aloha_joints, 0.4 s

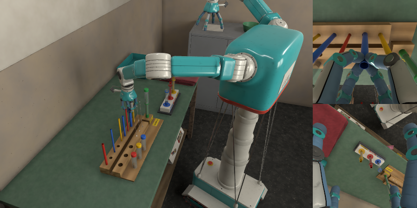R joints 113 51 -67 103 121 -101 -19, 359 -110 477, 0 0 -100, -19 98 0, 126, tips 0 -73 123, 72 0 123, 0 72 123, -72 0 123. L joints 84 76 -108 87 -74 60 -4, 470 464 157, -1 0 -100, 91 -42 -1, 7, tips 0 10 123, 11 0 122, 0 -11 123, -10 0 122. Torso joints 507. Base. Camera -255 1131 903, 51 -63 -59, -78 -63 -1
[1.474, 1.330, -1.878, 1.511, -1.297, 1.055, -0.077, 0.06, 0.000, 0.010, 0.123, 0.011, 0.000, 0.122, 0.000, -0.011, 0.123, -0.010, 0.000, 0.122, 1.966, 0.884, -1.178, 1.797, 2.120, -1.758, -0.336, 1.00, 0.000, -0.073, 0.123, 0.072, 0.000, 0.123, 0.000, 0.072, 0.123, -0.072, 0.000, 0.123, 0.507, 0.000, 0.000, 0.000]

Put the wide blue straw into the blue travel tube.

[1.568, 1.395, -1.839, 1.546, -1.275, 1.183, -0.081, 0.00, 0.000, -0.011, 0.108, -0.018, 0.000, 0.100, 0.000, 0.019, 0.099, 0.017, 0.000, 0.101, 1.966, 0.884, -1.178, 1.797, 2.120, -1.758, -0.336, 1.00, 0.000, -0.073, 0.123, 0.072, 0.000, 0.123, 0.000, 0.072, 0.123, -0.072, 0.000, 0.123, 0.507, 0.000, 0.000, 0.000]
